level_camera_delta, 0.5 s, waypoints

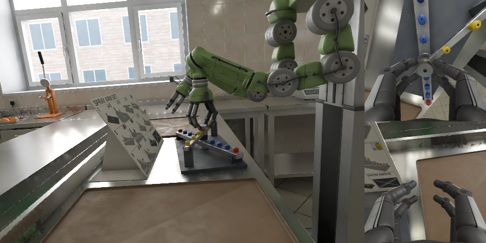R -68 178 1216, -60 79 7, 12 0 99, 35, tips 18 -25 147, 18 25 147, -18 26 147, -18 -25 147. L 66 212 937, 0 100 0, 91 0 42, 30, tips 18 23 147, 18 -23 147, -18 -24 147, -18 24 147. Base. Camera 327, -1 20 98, 100 7 0

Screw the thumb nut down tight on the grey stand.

R500500500500500500499t500499500i500500500m500500500r500499500 L500500499500501500484t500491500i500509500m500509500r500491500 B500500500
